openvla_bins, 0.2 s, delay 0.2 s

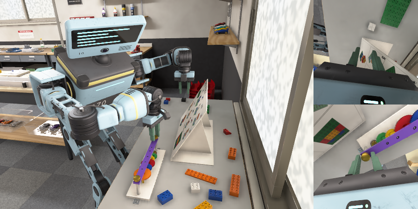R -8 148 1006, 6 91 40, -54 37 -76, 31. L 165 -78 1279, 5 91 40, 97 5 -23, 34. Base. Camera 638, -5 -91 -41

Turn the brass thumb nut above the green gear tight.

128 128 128 132 197 159 30 128 128 128 128 128 128 80 128 128 128
